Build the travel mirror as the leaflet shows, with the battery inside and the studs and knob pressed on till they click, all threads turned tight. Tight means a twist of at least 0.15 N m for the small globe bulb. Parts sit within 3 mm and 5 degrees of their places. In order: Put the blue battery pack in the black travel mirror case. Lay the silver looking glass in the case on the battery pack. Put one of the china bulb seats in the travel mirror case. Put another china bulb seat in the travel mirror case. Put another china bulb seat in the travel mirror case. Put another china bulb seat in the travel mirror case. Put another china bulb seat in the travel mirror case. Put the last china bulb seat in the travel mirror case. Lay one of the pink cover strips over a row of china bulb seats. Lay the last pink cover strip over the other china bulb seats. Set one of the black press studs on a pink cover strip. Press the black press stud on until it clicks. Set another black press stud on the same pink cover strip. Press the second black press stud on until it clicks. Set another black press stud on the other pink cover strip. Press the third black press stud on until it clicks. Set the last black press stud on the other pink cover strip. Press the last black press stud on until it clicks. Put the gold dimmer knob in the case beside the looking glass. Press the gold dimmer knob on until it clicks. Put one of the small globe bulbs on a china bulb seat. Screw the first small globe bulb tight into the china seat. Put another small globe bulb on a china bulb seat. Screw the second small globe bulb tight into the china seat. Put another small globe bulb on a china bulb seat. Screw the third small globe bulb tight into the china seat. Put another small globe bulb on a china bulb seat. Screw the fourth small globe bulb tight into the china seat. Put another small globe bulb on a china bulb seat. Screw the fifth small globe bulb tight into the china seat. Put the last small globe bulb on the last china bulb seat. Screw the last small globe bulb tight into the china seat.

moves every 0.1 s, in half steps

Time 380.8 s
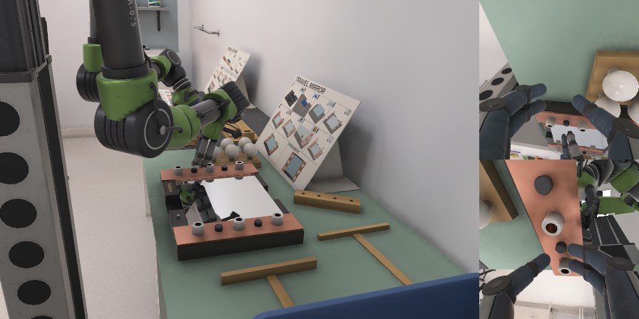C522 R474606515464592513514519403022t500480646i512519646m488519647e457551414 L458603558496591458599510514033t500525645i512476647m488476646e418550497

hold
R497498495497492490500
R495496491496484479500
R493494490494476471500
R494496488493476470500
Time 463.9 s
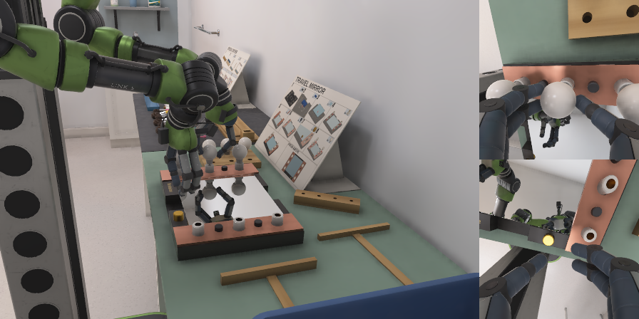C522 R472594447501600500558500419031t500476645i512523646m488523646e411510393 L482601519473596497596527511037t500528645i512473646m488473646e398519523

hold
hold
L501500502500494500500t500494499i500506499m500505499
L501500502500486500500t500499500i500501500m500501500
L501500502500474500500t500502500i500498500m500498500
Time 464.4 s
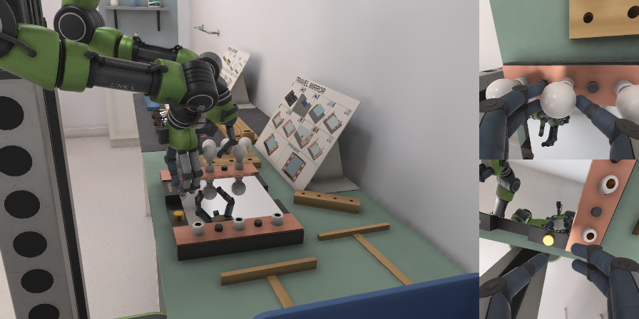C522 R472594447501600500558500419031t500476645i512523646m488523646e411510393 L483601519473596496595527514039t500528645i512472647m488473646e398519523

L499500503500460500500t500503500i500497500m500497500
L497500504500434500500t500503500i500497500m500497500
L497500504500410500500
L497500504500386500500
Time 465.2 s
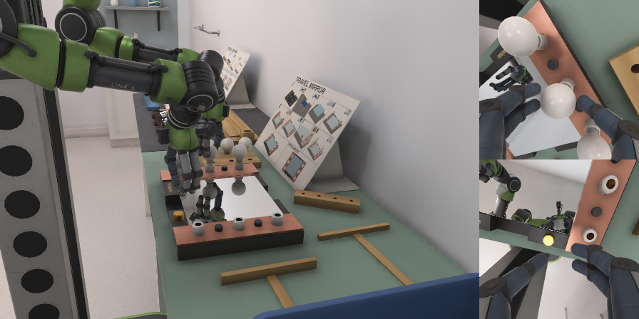C522 R472594447501600500558500419031t500476645i512523646m488523646e411510393 L482601519491596474530527592046t500532645i512469647m488469647e399519523

L496500500500360500500
L496500500500360500500
L496500500500360500500
L496498497501362502500
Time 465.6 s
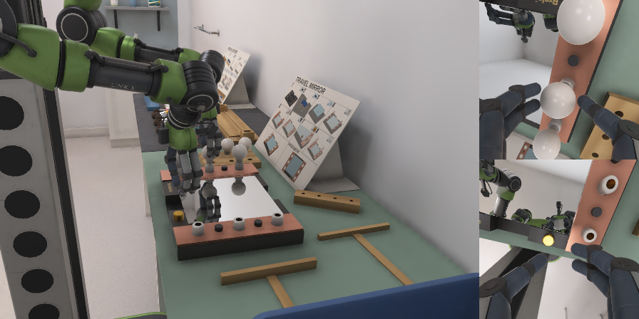C522 R472594447501600500558500419031t500476645i512523646m488523646e411510393 L481601519514596476453528584046t500532645i512469647m488469647e399519523

L496500497499362503500
L497500495499362503500
L497500495498360501500
L497500495500360500500
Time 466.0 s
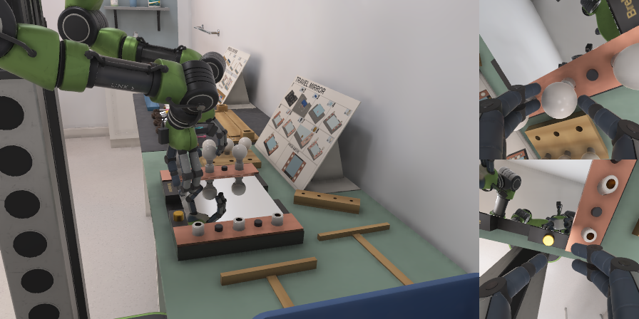C522 R472594447501600500558500419031t500476645i512523646m488523646e411510393 L482601519527596493407528523046t500532645i512469647m488469647e400520523

L498500496498360501500
L500500496498362501500
L501500497498362501500
L503500496498360501500
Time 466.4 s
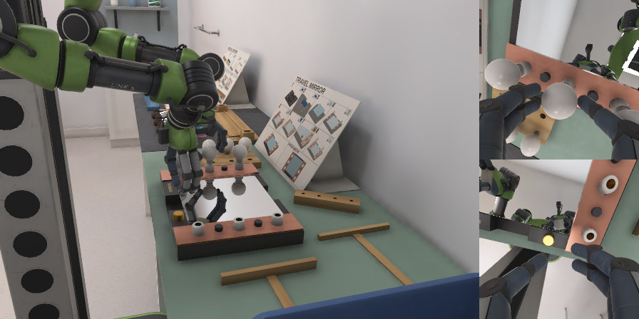C522 R472594447501600500558500419031t500476645i512523646m488523646e411510393 L482601518523596515420528447046t500532645i512469647m488469647e400519522

L503498496498360501500
L503498496498360501500
L504498498498362501500
L504500500499362498500
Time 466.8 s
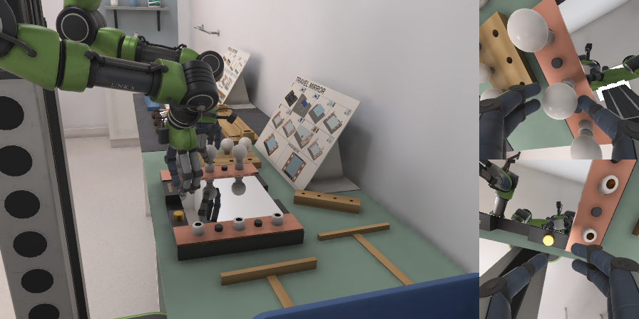C522 R472594447501600500558500419031t500476645i512523646m488523646e411510393 L482601518504596527484527405046t500532645i512469647m488469647e399519522

L504500500499364498500
L503500501499374498500
L503500501499392498500
L502500499499430498500
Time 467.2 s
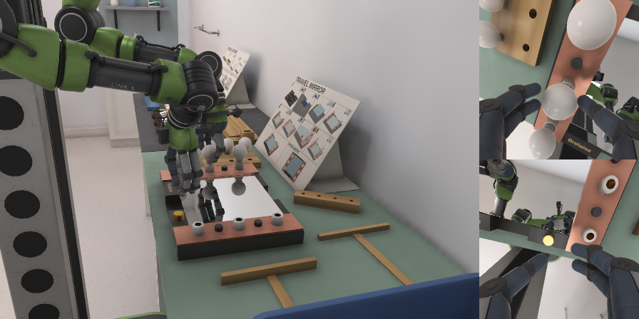C522 R472594447501600500558500419031t500476645i512523646m488523646e411510393 L482601519485596523554527420046t500532645i512469647m488469647e398519522

L499500498500464500500
hold
L498498501500498500500
hold
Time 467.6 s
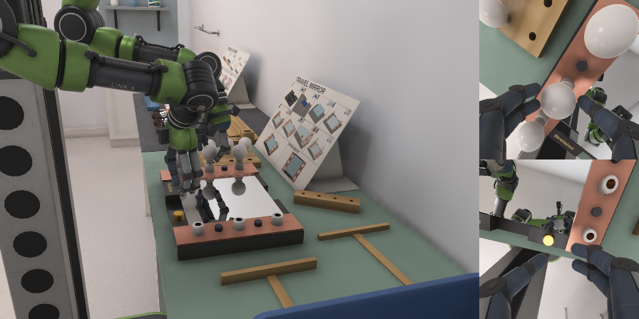C522 R472594447501600500558500419031t500476645i512523646m488523646e411510393 L482601518482596520566527430046t500532645i512469647m488469647e398519522

hold
hold
Lt500496500i500505500m500505500
hold
Lt500496500i500505500m500505500
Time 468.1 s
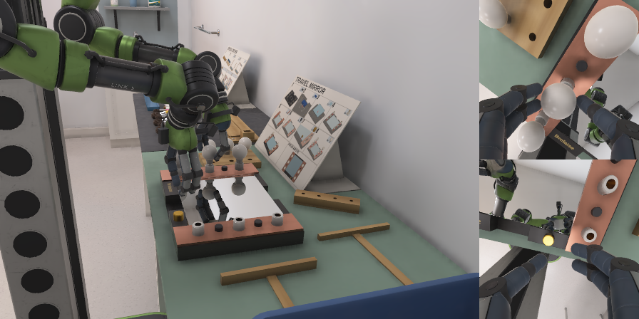C522 R472594447501600500558500419031t500476645i512523646m488523646e411510393 L482601518482596520565527429041t500530645i512472647m488471647e398519522

Lt500501500i500505500m500501500
Lt500500501i500501500
Lt500495499i500504499m500504499
Lt500488497i500507498m500508498
Lt500488497i500508498m500509498
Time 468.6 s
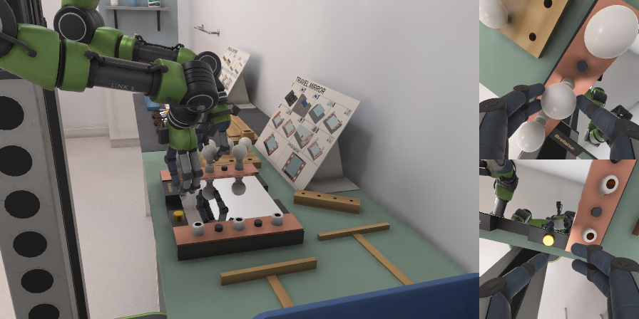C522 R472594447501600500558500419031t500476645i512523646m488523646e411510393 L482601518482596520565527429038t500529645i512474647m488473646e398519522

L499500498500512500500
L499500498500532500500i500509498m500510498
L496500497500562500500t500489498
L496500497500594500500t500489497
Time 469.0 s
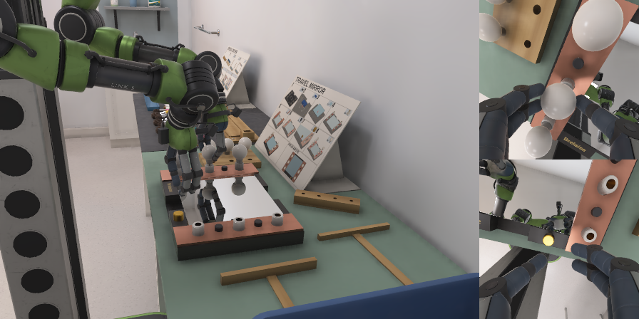C522 R472594447501600500558500419031t500476645i512523646m488523646e411510393 L482601518487596524548527416038t500528645i512474647m488473646e398519522

L495500498500618500500
L493500499500632500500t500488497i500510498
L493500499500636500500i500510497m500511497
L494500501501640502500
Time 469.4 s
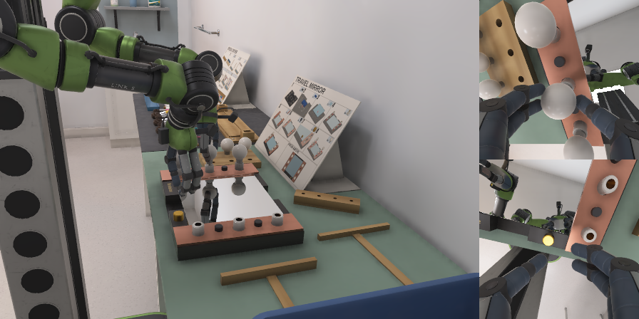C522 R472594447501600500558500419031t500476645i512523646m488523646e411510393 L482601518505596527486528405037t500528645i512474647m488473647e398519522

L495500503501640502500
L495500503499640503500
L496500505499640503500
L497500504501640502500
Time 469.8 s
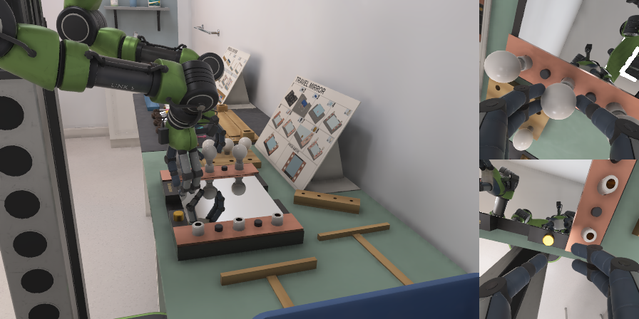C522 R472594447501600500558500419031t500476645i512523646m488523646e411510393 L481601519524596512415527454037t500528645i512474646m488473646e400519522

L498500505501640502500
L500500504500640500500
L501500506501640502500
L501500506501640502500
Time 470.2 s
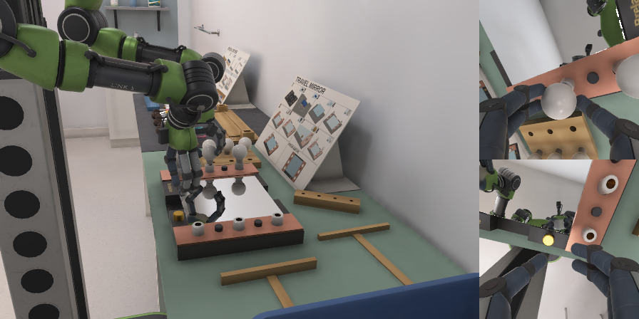C522 R472594447501600500558500419031t500476645i512523646m488523646e411510393 L481602519526596490409527531037t500528645i512474646m488473646e400520523

L503500505503640501500
L503500505502640499500
L505500504502640499500
L505500504500640500500
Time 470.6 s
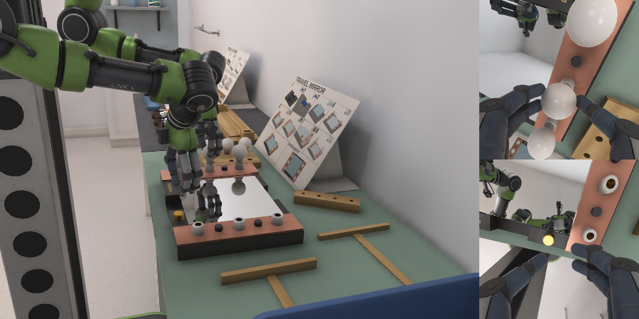C522 R472594447501600500558500419031t500476645i512523646m488523646e411510393 L482602519511596475461527588037t500528645i512474646m488473646e400519523

L505500502500642500500
L505500502502642499500
L506500499502640499500
L505500497502640499500
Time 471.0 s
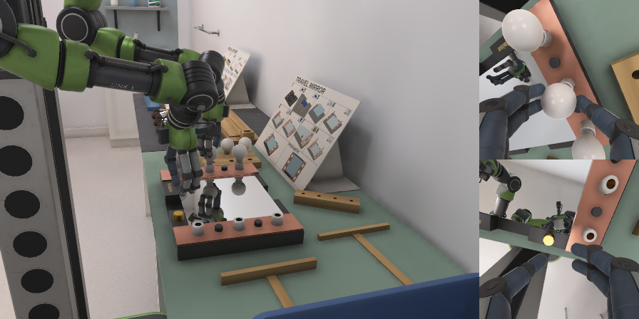C522 R472594447501600500558500419031t500476645i512523646m488523646e411510393 L482602519488596475539528588037t500528645i512474646m488473646e399519523

L505500497502638499500
L503500496499636498500
L503500496499620498500
L504500498499598498500
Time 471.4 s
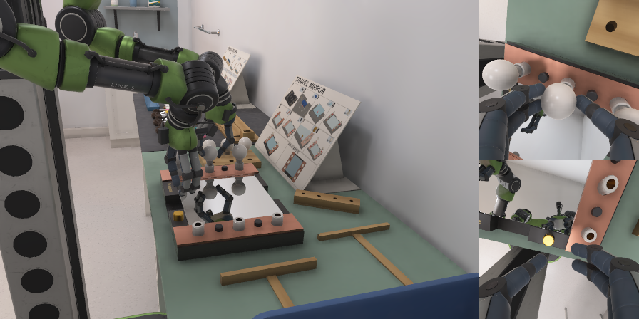C522 R472594447501600500558500419031t500476645i512523646m488523646e411510393 L482602519474596490589528536037t500528645i512474646m488473646e399519523

L502500499501568497500
L502500499501538497500
hold
hold
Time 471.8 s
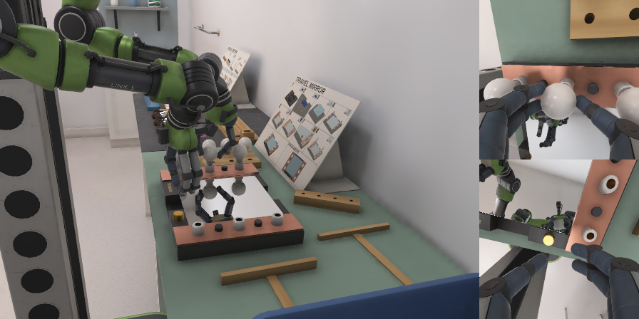C522 R472594447501600500558500419031t500476645i512523646m488523646e411510393 L482602519474596497595527515037t500528645i512474646m488473646e398519523

hold
hold
L500498500500494500500t500494498i500505499m500505499
L501498502500486500500t500501500i500501500m500501500
L501498502500472500500t500502500i500499500m500499500
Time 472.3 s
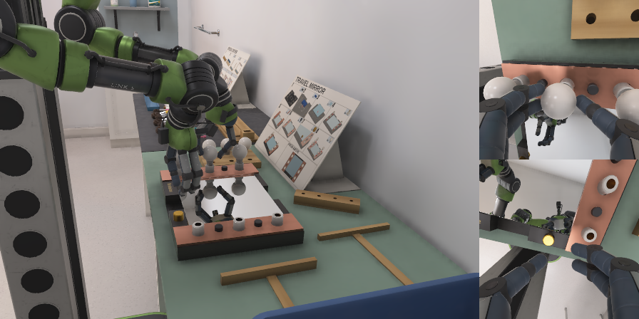C522 R472594447501600500558500419031t500476645i512523646m488523646e411510393 L483602519474596496595527519040t500530645i512474647m488472647e398519523

L501500502500458500500t500502500i500497500m500497500
L499500503500432500500t500503500i500497500m500497500
L497500504500408500500
L496500505501384502500t500501500
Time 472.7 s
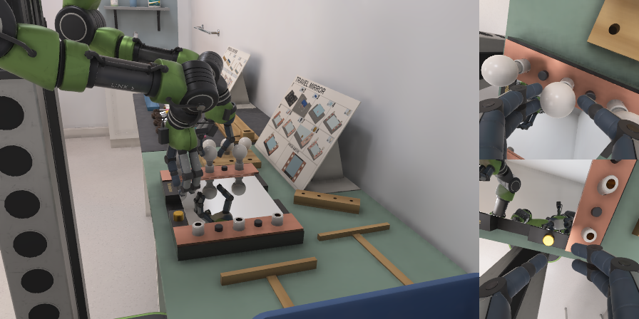C522 R472594447501600500558500419031t500476645i512523646m488523646e411510393 L483602519476596487583527549045t500532645i512471647m488470647e398519523

L496500505501370502500i500499500
L496500505501362502500i500498500m500499500
L495500503503360501500
L495500503503358501500
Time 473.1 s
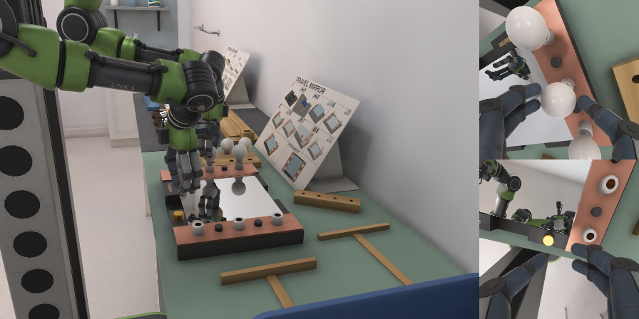C522 R472594447501600500558500419031t500476645i512523646m488523646e411510393 L482602519495596473514528595046t500532645i512469647m488469647e400519523

L496500500503358501500t500501500
L496500500501358502500
L495500498501360502500
L495500498501360502500
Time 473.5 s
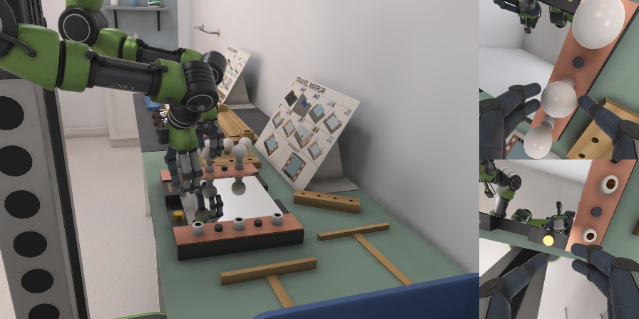C522 R472594447501600500558500419031t500476645i512523646m488523646e411510393 L482602519514596477447527580047t500533645i512469647m488469647e401520523

L495500496501360502500
L495498496499358503500
L497498495499358503500
L498498496499358503500
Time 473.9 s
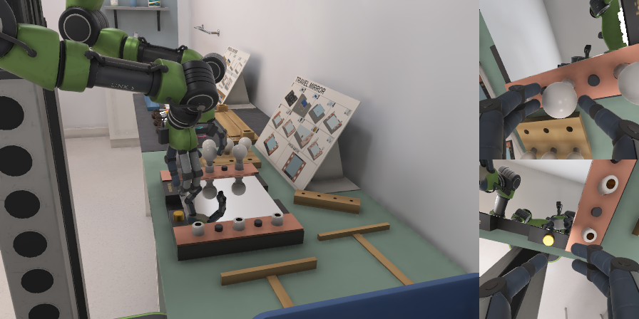C522 R472594447501600500558500419031t500476645i512523646m488523646e411510393 L481602519527596497404527505047t500533645i512469647m488469647e401520522

L500500496501360502500
L500500496500360500500
L500500496500358500500
L501500497498358501500
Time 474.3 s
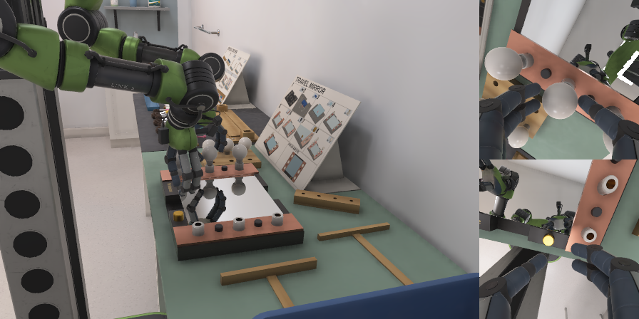C522 R472594447501600500558500419031t500476645i512523646m488523646e411510393 L482602518520596518432527432047t500533645i512469647m488469647e400520522

L503500496498358501500
L504500498498358501500
L504500498500358500500
L504498500500358500500
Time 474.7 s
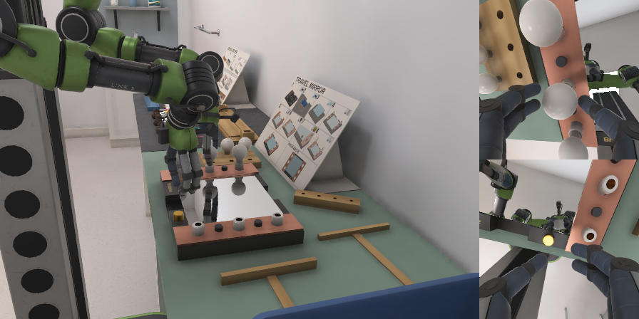C522 R472594447501600500558500419031t500476645i512523646m488523646e411510393 L482602518499596527505527404047t500533645i512469647m488469647e399519522

L504498500500362500500
L504498500499374498500
L503500501499392498500
L502500499499430498500
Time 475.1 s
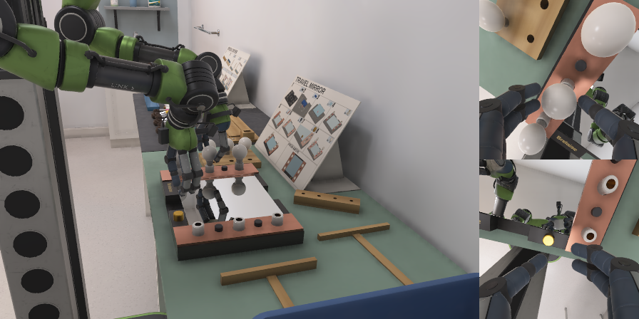C522 R472594447501600500558500419031t500476645i512523646m488523646e411510393 L482602518482596519567527431047t500533645i512469647m488469647e398519522

L500500500499464498500
hold
hold
hold
Lt500496500i500504500m500504500
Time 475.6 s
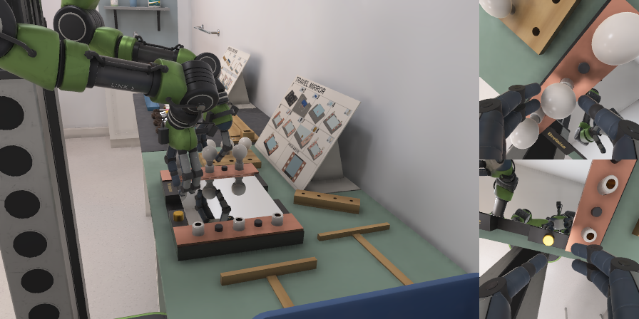C522 R472594447501600500558500419031t500476645i512523646m488523646e411510393 L482602518481597517574526437047t500533645i512469647m488469647e398519522

Li500505500m500505500
Lt500496500i500505500m500505500
Lt500496500i500505500m500505500
Lt500501500i500505500m500499500
Lt500496499i500504499m500504499
Lt500489498i500507498m500509498
Lt500484496i500511497m500512497
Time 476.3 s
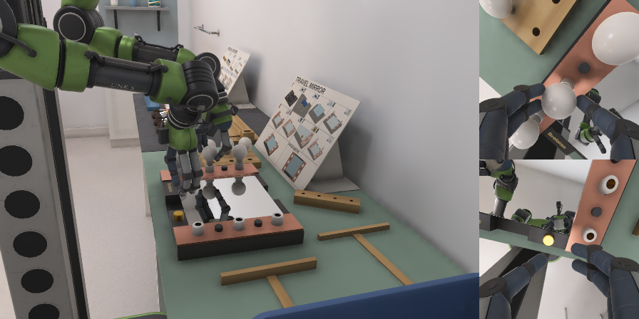C522 R472594447501600500558500419031t500476645i512523646m488523646e411510393 L482602518481597517573526437038t500529645i512474647m488473647e398519522

L500500500500504500500t500487497i500509498m500510498
L499500498503522501500t500487496i500510497m500511497
L496500497503546501500i500511497
L496500497503578501500m500512497
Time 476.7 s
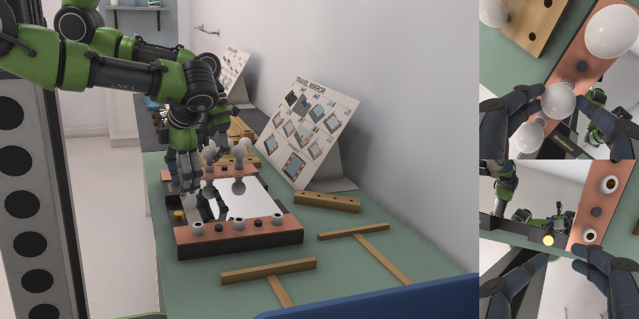C522 R472594447501600500558500419031t500476645i512523646m488523646e411510393 L482602518483596521562527427037t500528645i512474647m488473646e398519523

L495500498500604500500
L495500498500622500500t500486497
L493500499498632501500t500485496i500512497m500513497
L493500499498636501500
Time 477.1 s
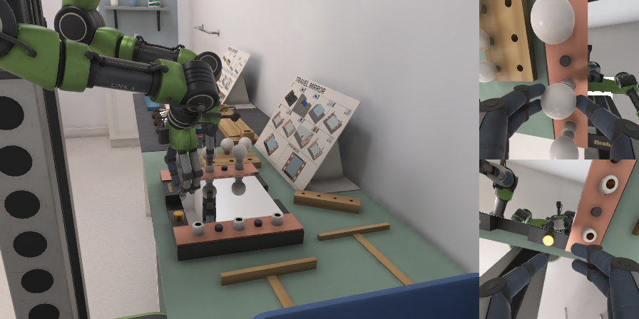C522 R472594447501600500558500419031t500476645i512523646m488523646e411510393 L482602518502596527499527404037t500528645i512474647m488473647e398519522

L494500501499636503500
L495500503501636502500
L496500505501636502500
L496500505499638503500
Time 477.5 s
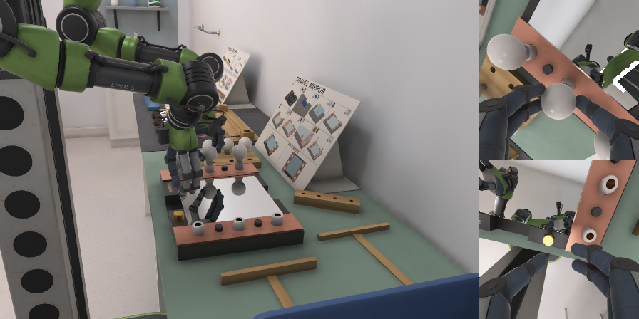C522 R472594447501600500558500419031t500476645i512523646m488523646e411510393 L481602518521596518430527434037t500528645i512474647m488473647e399519522

L497500504499638503500
L498500505501636502500
L498500505501636502500
L501500506501636502500
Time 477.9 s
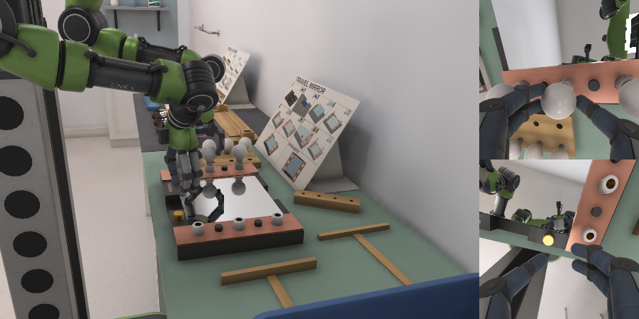C522 R472594447501600500558500419031t500476645i512523646m488523646e411510393 L481602519527596498404527505037t500528645i512475647m488473647e401520522

L503500505501638502500
L503500505501638502500
L503500505500638500500
L505500504500636500500
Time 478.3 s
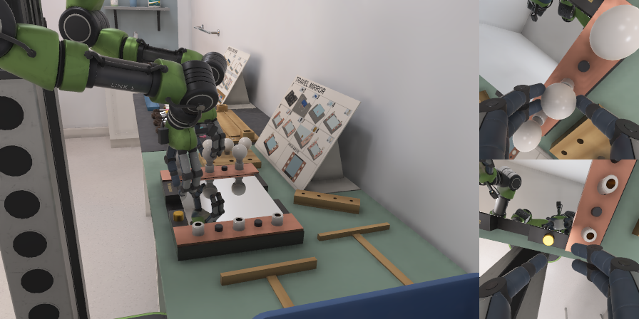C522 R472594447501600500558500419031t500476645i512523646m488523646e411510393 L481602519516596479437527573037t500528645i512474647m488473647e401520523

L505500504500636500500
L505500502502636499500
L505500502502638499500
L506500499502638499500
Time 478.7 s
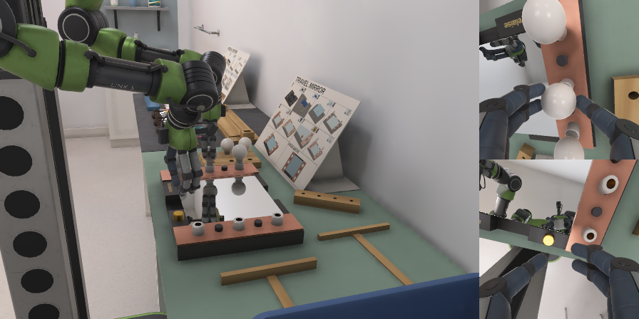C522 R472594447501600500558500419031t500476645i512523646m488523646e411510393 L482602519496596474510527596037t500528645i512474647m488473647e400520523

L506500499502636499500
L505500497500632500500
L504500498500626500500
L504500498500608500500
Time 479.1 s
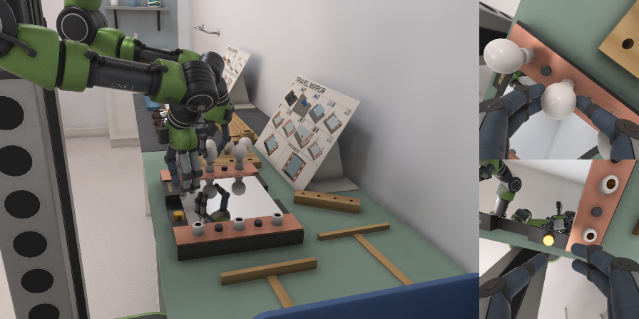C522 R472594447501600500558500419031t500476645i512523646m488523646e411510393 L482602519479596482568527568037t500528645i512474647m488473647e399519523

L504500498501584497500
L502500499501552497500
hold
hold
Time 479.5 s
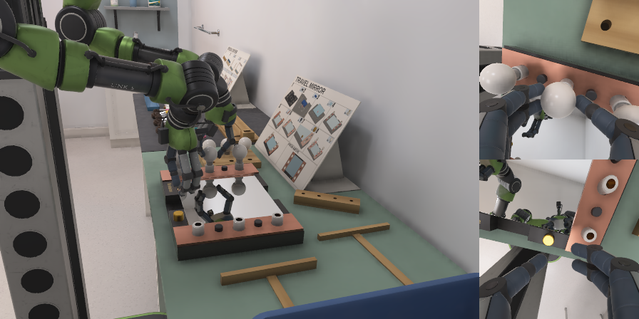C522 R472594447501600500558500419031t500476645i512523646m488523646e411510393 L483602519475596492589526538037t500528645i512474647m488474647e399519523

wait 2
Lt500489497i500510497m500509497
Lt500496499i500504499m500503499
Lt500501500i500499500m500499500
Lt500502500i500498500m500498500
Lt500503500i500497500m500497500
Lt500504500i500496500m500496500
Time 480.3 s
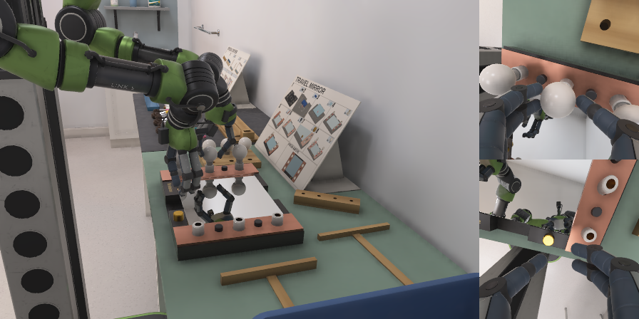C522 R472594447501600500558500419031t500476645i512523646m488523646e411510393 L483602519475597492589526538043t500531645i512470647m488470646e398519523

Lt500505500i500494499m500494500
Li500496500m500496500
Lt500502501
hold
L500498500
R494498497 L500494500
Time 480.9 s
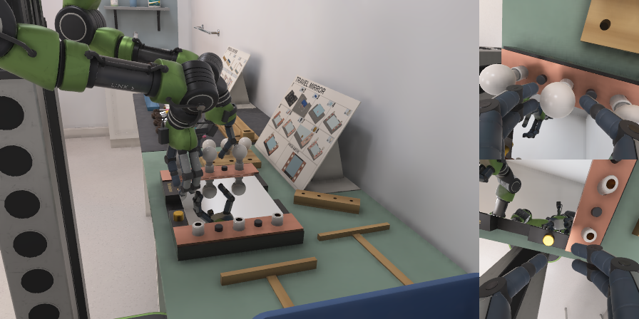C522 R472594447501600500558500419031t500476645i512523646m488523646e411510393 L483602519475597492589526538052t500535646i512466647m488466646e398519523

R487496496 L500488500
R479494495 L498482501
R477492494 L498474501500498500500
R473492492 L498462510500492500500
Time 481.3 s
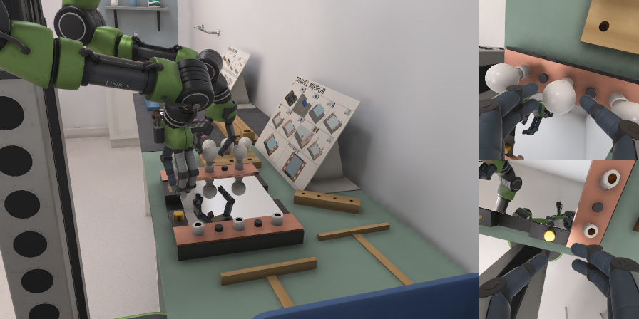C522 R469593446501600500558500419031t500476645i512523646m488523646e409508391 L482600519475597491589526538052t500535646i512466647m488466646e398519523

R470490491 L496450522500482500500
R469490492 L495456546500458500500
R469490492 L492468563500434500500
R471492492 L490484571500416500500
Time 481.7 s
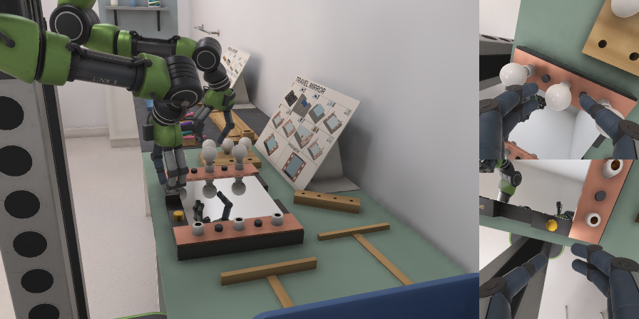C522 R464592445501600500558500419031t500476645i512523646m488523646e406505387 L482593525478597486579526555052t500535646i512466647m488466646e396518521

R473492492 L490492571500408500500
R474492493 L490498566500408500500
R476494492 L490500564500408500500
R478494493 L491502561503408501500
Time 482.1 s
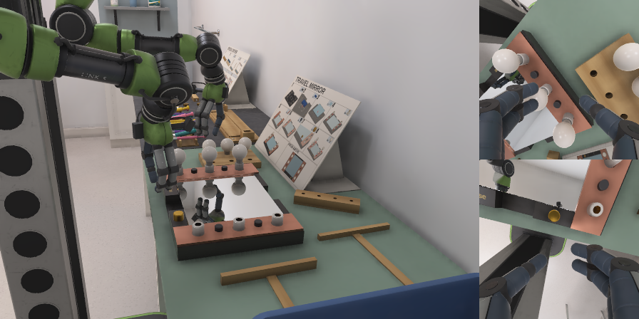C522 R459591443501600500558500419031t500476645i512523646m488523646e405503382 L480592536489596476540527588052t500535646i512466647m488466646e397519516

R481494494 L491504561503408501500
R482494496 L491506561503408501500
R483494498 L490508562501408502500
R486496498 L490512564501408502500
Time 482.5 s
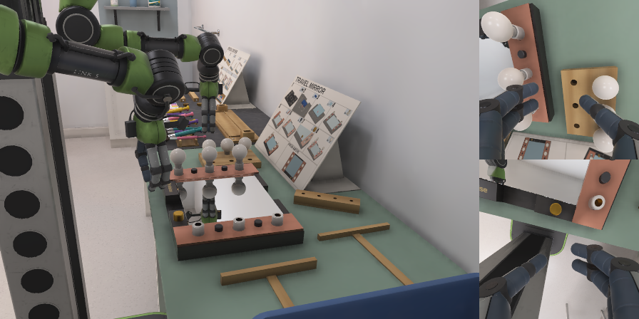C522 R456590443501600500558500419031t500476645i512523646m488523646e405501378 L479592547503596474488527596052t500535646i512466647m488466646e401519514

R487496498 L491516565501408502500
L491522565502412499500
L490528564502422499500
L492534549502446499500
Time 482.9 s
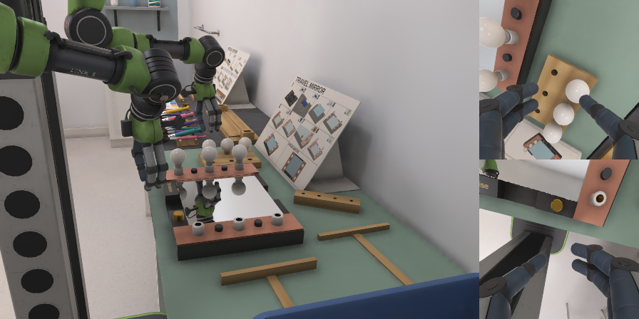C522 R455589442501600500558500419031t500476645i512523646m488523646e406500375 L478596558516596478442527577052t500535646i512466647m488466646e407520513

L495536534501470502500
L498526517
hold
hold
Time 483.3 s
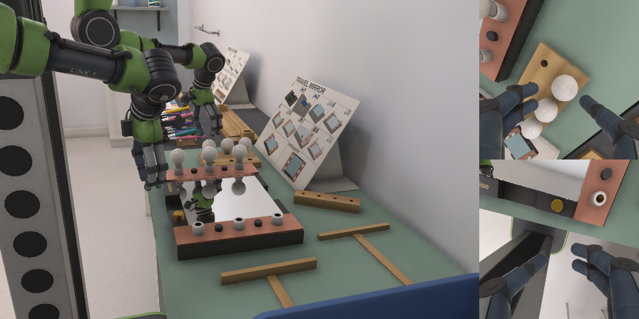C522 R455589442501600500558500419031t500476645i512523646m488523646e406500375 L477601562518596481432526568052t500535646i512466647m488466646e410521515

R499500498
hold
hold
L501516502
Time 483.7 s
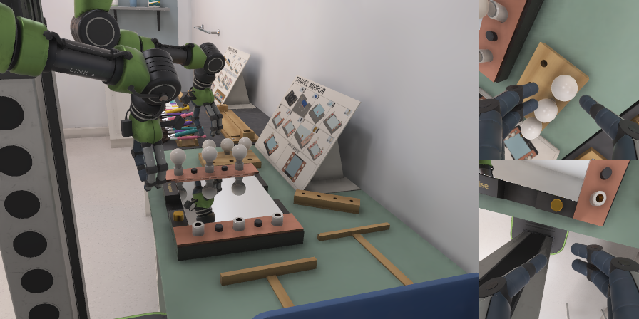C522 R455589442501600500558500419031t500476645i512523646m488523646e405500376 L477601562518597481432526568052t500535646i512466647m488466646e410521515

L503534501502500499500
L504548500
L504550500
L502544499
